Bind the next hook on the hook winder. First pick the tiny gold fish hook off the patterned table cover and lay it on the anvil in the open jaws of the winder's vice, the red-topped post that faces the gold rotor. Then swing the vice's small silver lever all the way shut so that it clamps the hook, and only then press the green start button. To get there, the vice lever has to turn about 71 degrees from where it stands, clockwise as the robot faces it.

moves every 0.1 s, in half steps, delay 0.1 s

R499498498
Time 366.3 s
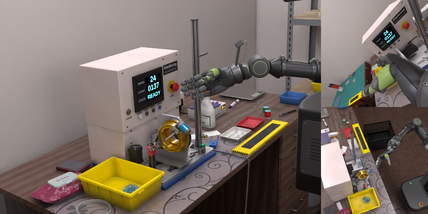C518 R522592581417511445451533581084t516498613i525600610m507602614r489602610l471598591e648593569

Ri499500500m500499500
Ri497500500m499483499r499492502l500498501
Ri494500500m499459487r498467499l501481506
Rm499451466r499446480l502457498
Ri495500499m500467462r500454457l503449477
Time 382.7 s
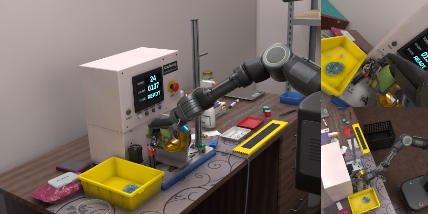C518 R490649601482597514424478561001t519533596i524552602m506550571r488546564l474544558e587576567

hold
R500500496
hold
hold
R504498496
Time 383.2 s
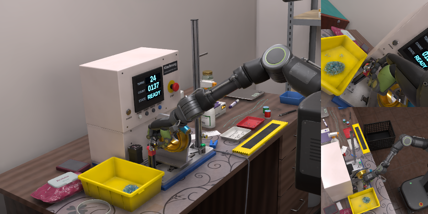C518 R490650601483597514424478561001t519533596i524552602m506550571r488546564l474544558e587576568

R506498495
hold
R503498496
hold
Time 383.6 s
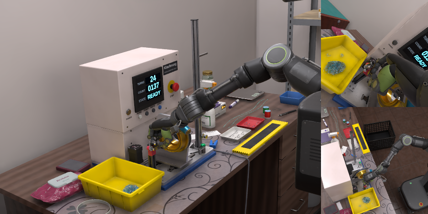C518 R490650601483597514424478561001t519533596i524552602m506550571r488546564l474544558e587576568

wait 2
Ri500499500
Ri500500499
Rt500499500i500501500
Rt500498500i500502500
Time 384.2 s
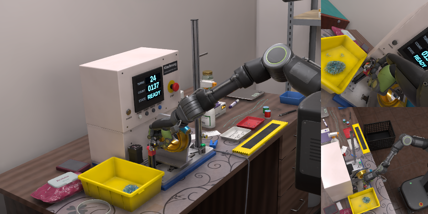C518 R490650601483597514424478561001t519533596i524551602m506550571r488546564l474544558e587576568

Rt500497501i501503501
Rt500495502i500510500
Rt500498500i500510499
Rt499500500i499510498
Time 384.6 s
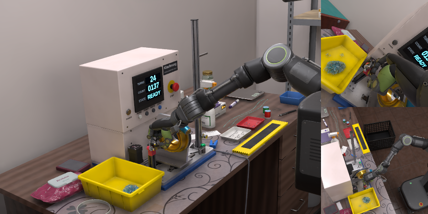C518 R490650601483597514424478561006t519530597i525555602m506550571r488546564l474544558e587576568

Rt500503500i498506498
Rt500504500i498504498
Rt500504500i498502498
R501496497t500504500
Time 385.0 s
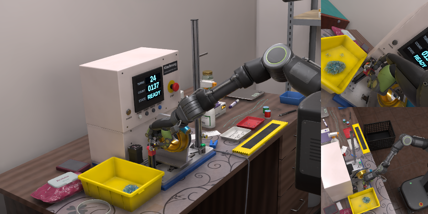C518 R490650601483597514424478561010t519531597i523565599m506550571r488546564l474544558e587576568

R501492497i499500498
R501488497
R498478496503500501500
R497466495504500504500
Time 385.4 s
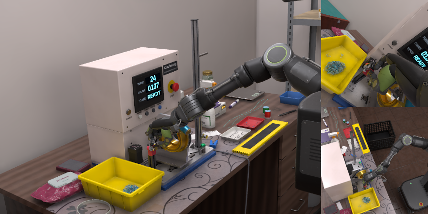C518 R490649601483597514424478561007t519535597i522566597m506550571r488546564l474544558e588575568

R501450488507498510500
R508432480509498513500
R509438478508498512500
R506464486505500506500
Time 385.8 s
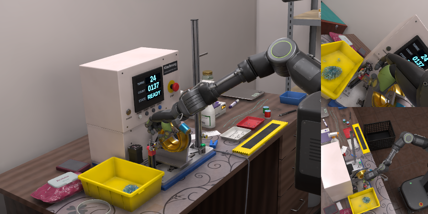C518 R490640599477596518425471560006t519535597i521565597m506550571r488546564l474544558e592571568

hold
hold
hold
hold
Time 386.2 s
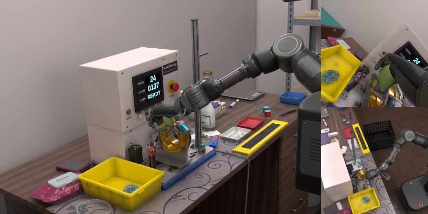C518 R491636598474594520426467559006t519535597i521565597m506550571r488546564l474544558e594569568

R500498496t510504502i499508504m500500504r500500501
Rt528517500i499529508m499510525r500500513l500500505
Rt538532492i503549502m498545540r497522538l497506522
Rt532543479i505555488m498580523r495564537l489535534
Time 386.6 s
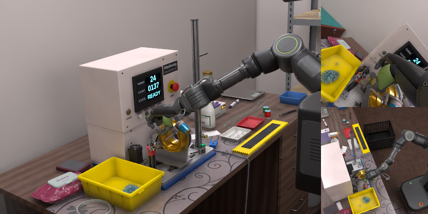C518 R491636597474595520426467559007t529539599i520574602m506550577r488546566l474544559e594569568

Rt511546471i507540482m500582497r494581515l483563518
Rt498532477i506520486r497566491l484560501
Ri503502498m501513491l495540486
Rt493504498i499492508m500497502r500510492l500511492
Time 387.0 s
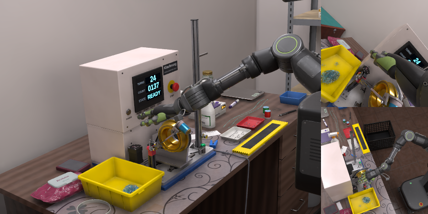C518 R491636597474595520426467559029t561587574i527629590m505635597r482619599l458597589e594569568

R501498497t495491507i493468521m499466516r500486508l502499501
Rt490479511i492442521m500430502r503444511l505469512
Rt481469509i495437513m501422475r505421486l512442498
Rt471463500i499451502m502446462r505435465l513441476
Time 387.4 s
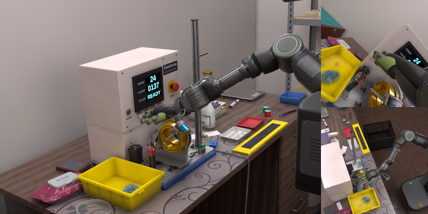C518 R491636597474595520426467559003t552585576i521603608m504604610r483610603l459602586e594569568

Rt478473498m501480470r503469461l506463467
Rt486483497m501496489
Rt492494496i501495499m500499495l504499493
R501500497502500499500t496498497i501495499r500500497l501500496
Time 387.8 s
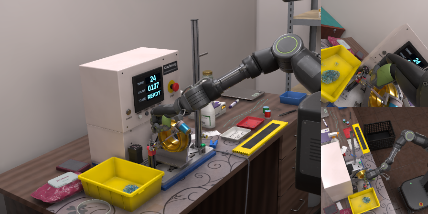C518 R491636597474595520426467559000t529550580i520559612m506551574r488547569l471544564e594569568

R501506497512498501500
R501512497523496502500t499500498
R502516499530496503500
R502518499533496503500i500499500
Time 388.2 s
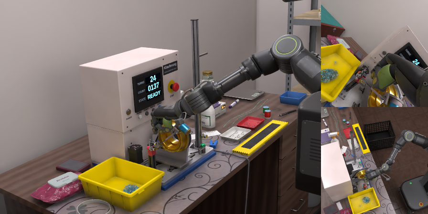C518 R491637598474593525426464557000t523546577i521554610m506550571r488547564l473544558e593570568

R502520499535494502500
R501520497533494503500
R499520494529496503500e466496481
R500522491523496502500e435460443
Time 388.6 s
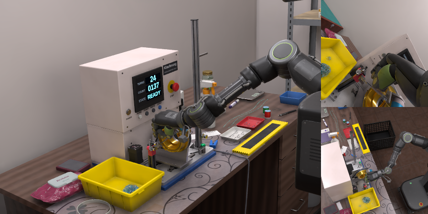C518 R491641599471583547425450542000t523546576i521554610m506550571r488547564l473544558e592575569

R499514494521496503500e406438398
R504504503521498503500e408454390
R504498507522500504500e427482409
R503500505517500503500e455502447
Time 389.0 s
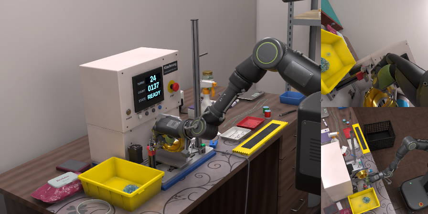C518 R491645598468574559424443531000t523546576i521554610m506550571r488547564l473544558e576566553

hold
hold
hold
hold
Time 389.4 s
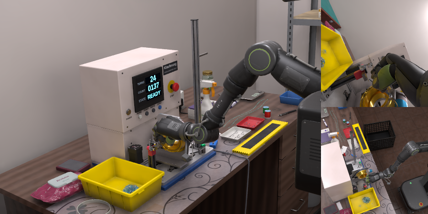C518 R492645600467569564425439527000t523546576i521554610m506550571r488547564l473544558e570566547

hold
R501500497
R501504497
R501510497
R501514497e491510496
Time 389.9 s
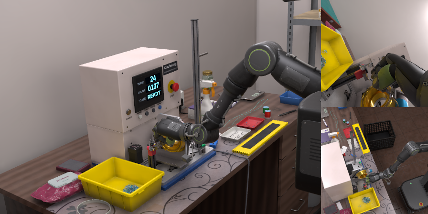C518 R492645599467570564425440527000t523546576i521554610m506550571r488547564l473544558e570567547

R501514497e490510494
R501508497
R502504499
hold
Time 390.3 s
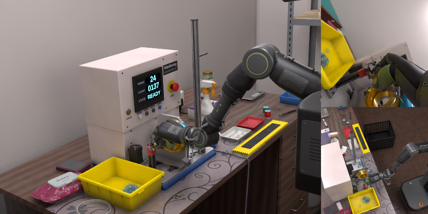C518 R492648599467570564425440527000t523546576i521554610m506550571r488547564l473544558e568568546

hold
R500498500
R498498501
hold
hold
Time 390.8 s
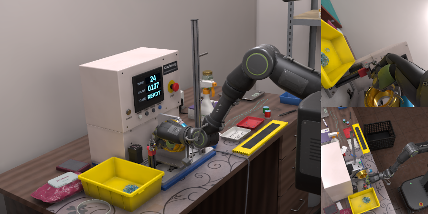C518 R491648600467570564425440527000t523546576i521554610m506550571r488547564l473544558e568569546

R501496497
R501492497
R501484497
R501478497
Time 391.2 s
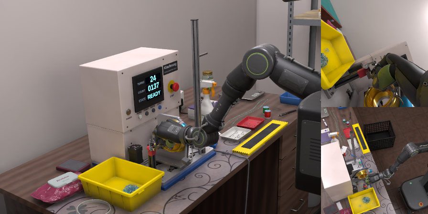C518 R491648600467570564425440527000t523546576i521554610m506550571r488547564l473544558e568569546

R501476497490502498500
R501476497479502497500e516472496
R500478496471504497500e522470500
R500476496467506497500e530472511
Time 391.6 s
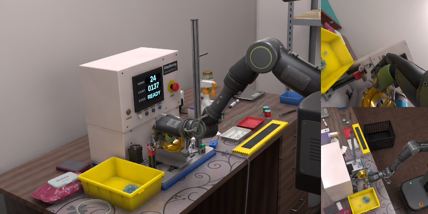C518 R491644600468574559425442532000t523546576i521554610m506550571r488547564l473544558e571564546

R499476494465506498500e536476522
R500476496465504498500e535480520
R500476496467504497500e529482512
R497476495467504497500
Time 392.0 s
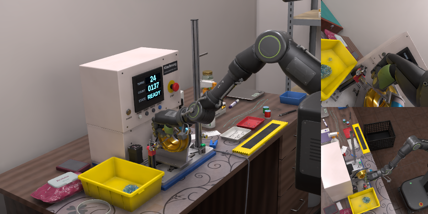C518 R491640599472588538425455549000t523546576i521554610m506550571r488547564l473544558e577559549

R497478495470504497500
R500482496476504497500
R500488496486502498500
hold
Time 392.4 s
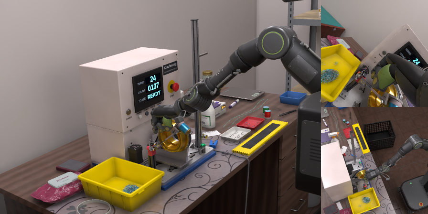C518 R491636597475594521426467558000t523546576i521554610m506550571r488547564l473544558e579556547

hold
hold
R502506499512498501500
R502512499523496502500
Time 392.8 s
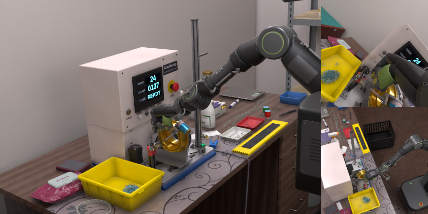C518 R491636597475595520426468559000t523546576i521554610m506550571r488547564l473544558e579556546

R503518501530496503500
R503518501533496503500
R503520501536496504500
R502520499536494504500
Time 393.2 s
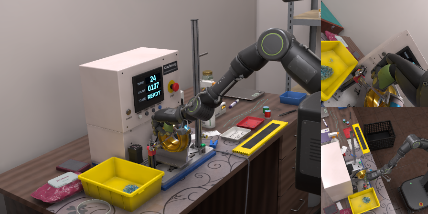C518 R491639599472588539425455548000t523546576i521554610m506550571r488547564l473544558e580559551

R503520501536494504500
R503520501535494502500e470524490
R504518500530496503500e455518464
R501512497524498503500e451516453
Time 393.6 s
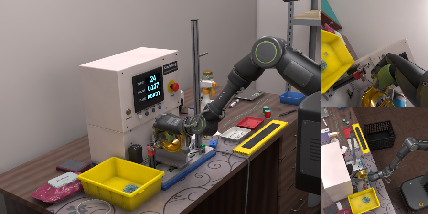C518 R492644600468575558424443532000t523546576i521554610m506550571r488547564l473544558e576564552

R501512497e465516466
R499516498504500500500e481516485
R502516499e489514496
R502516499e493512499
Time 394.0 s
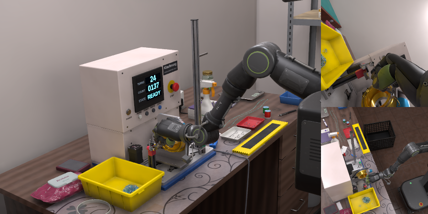C518 R492647600467570564425440527000t523546576i521554610m506550571r488547564l473544558e569567545

Re496508500
R501502497
R499500498
hold
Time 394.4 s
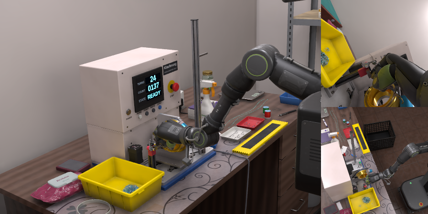C518 R492648600467570564425440527000t523546576i521554610m506550571r488547564l473544558e568569545

R498500501
hold
hold
R501498497i500499500
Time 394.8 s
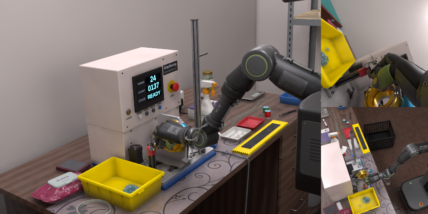C518 R491649600467570564425440527000t523546576i521554610m506550571r488547564l473544558e568569545

hold
hold
Ri500498499
hold
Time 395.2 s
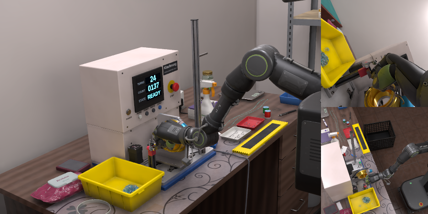C518 R491649600467570564425440527000t523546576i521553610m506550571r488547564l473544558e568569545

Ri500498499
Ri500501500
hold
Ri499502501
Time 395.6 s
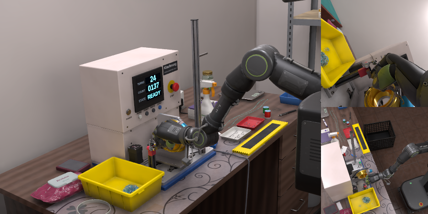C518 R491649600467570564425440527000t523547576i521553609m506550571r488547564l473544558e568569545

Ri499503501
Ri500499500
Ri500498499
hold
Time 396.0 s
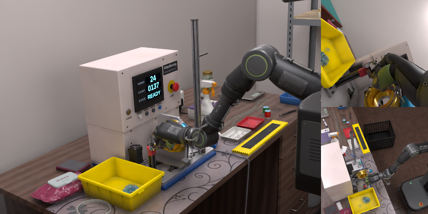C518 R491649600467570564425440527000t523546576i521554610m506550571r488547564l473544558e568569545

hold
hold
hold
R501496497
R501492497
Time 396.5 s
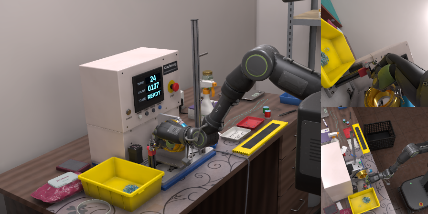C518 R491649600467570564425440527000t523546576i521552610m506550571r488547564l473544558e568569545

R501482497
R501476497498500501500
R501474497489502501500
R500478496479502499500
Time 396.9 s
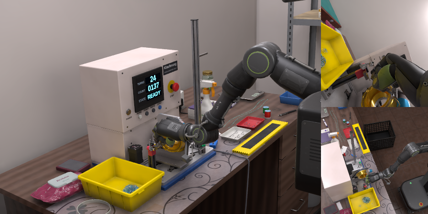C518 R491646600467570564425440527000t523546576i521552610m506550571r488547564l473544558e569567545

R500478496471504497500
R500478496469504496500
R499474494467506497500e534472519
R499476494465506498500e536478522
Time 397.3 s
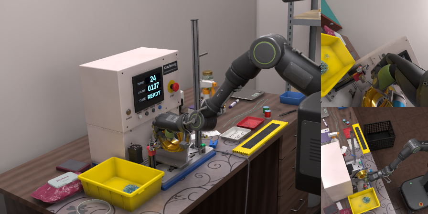C518 R491642599470581551425447539000t523546576i521552610m506550571r488547564l473544558e573562546

R500476496465504498500e530482516
R499478494467504497500e518482500
R499476494470504497500e505484488
R499480494474504497500e497486481
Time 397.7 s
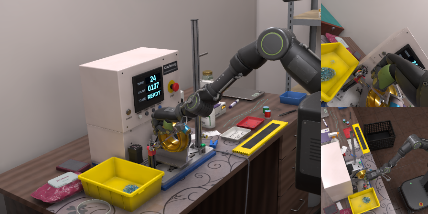C518 R491638598473592528426462555000t523546576i521552610m506550571r488547564l473544558e579558549

R500488496486502498500
hold
hold
hold
R502506499512498501500
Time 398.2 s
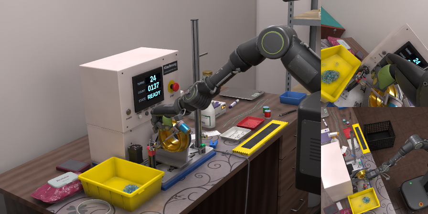C518 R491636597474595520426467559000t523546576i521552610m506550571r488547564l473544558e579556546

R504514498523496502500
R506518499530496503500
R506518499533496503500
R505520497535494502500
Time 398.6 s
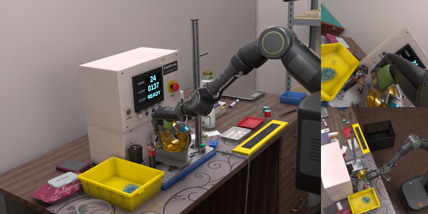C518 R492638598473592529425461554000t523546576i521552610m506550571r488547564l473544558e580557550

R505520497536494504500
R506520499536494504500e477524498
R506522499533496503500e466522481
R505518497529496503500e452520459
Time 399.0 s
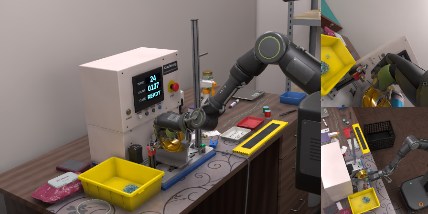C518 R493642599469580552425446538000t523546576i521552610m506550571r488547564l473544558e577562552

R504514498524496503500e453518452
R501512497514498502500e469516469
R501514497e484516490
R502512499
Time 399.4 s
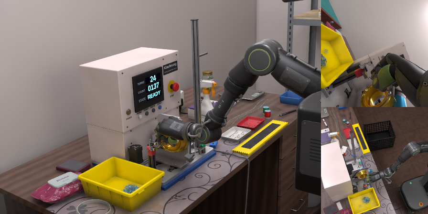C518 R493645599466570563425440527000t523546576i521552610m506550571r488547564l473544558e569566544

hold
hold
hold
R503502496
R504506498
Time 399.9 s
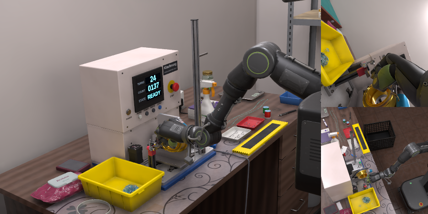C518 R493647599467570564425440527000t523546576i521552610m506550571r488547564l473544558e568567544

R502508499
R500504500
R499500498
R497498499
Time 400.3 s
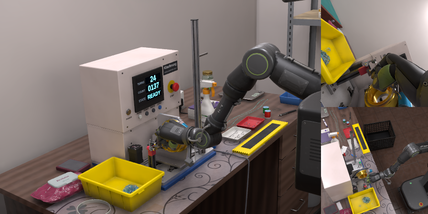C518 R494649599467570564425440527000t523546576i521552610m506550571r488547564l473544558e568568545

hold
R498498501i500501501
hold
hold
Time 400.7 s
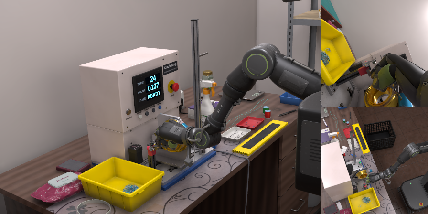C518 R493649599467570564425440527000t523546576i521553610m506550571r488547564l473544558e568568545

R499500498i500499500
hold
Ri499500500
R501498497i500499500
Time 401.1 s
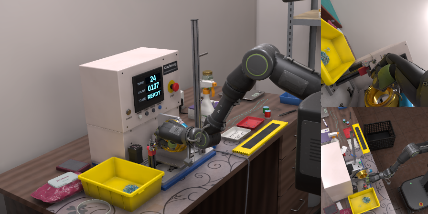C518 R493649600467570564425440527000t523546576i521554610m506550571r488547564l473544558e568569545

hold
Ri500498499
R499498498
Ri500498499
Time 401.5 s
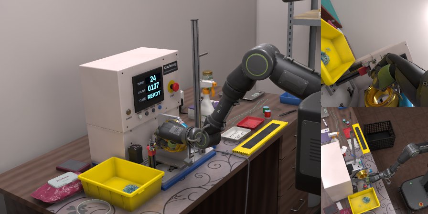C518 R493649600467570564425440527000t523546576i521553610m506550571r488547564l473544558e568568545

Ri500501500
R499500498i500502501
hold
Ri500502501
Ri500498499
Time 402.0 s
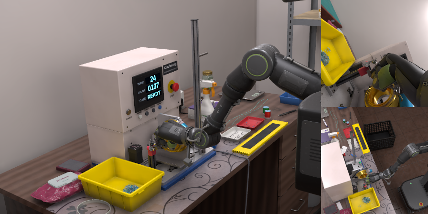C518 R493649600467570564425440527000t523547576i521554610m506550571r488547564l473544558e568569545

Ri500497499
Ri500497499
Ri500499500
Ri500497499
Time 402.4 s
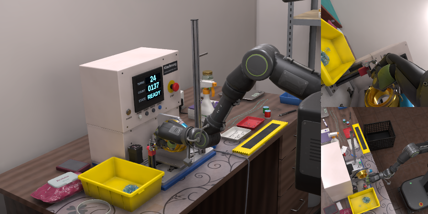C518 R493649600467570564425440527000t523547576i521553610m506550571r488547564l473544558e568569545

R501496497
R501492497
R501484497
R502476499i500499500e504484489
R501474497493502499500i500501500
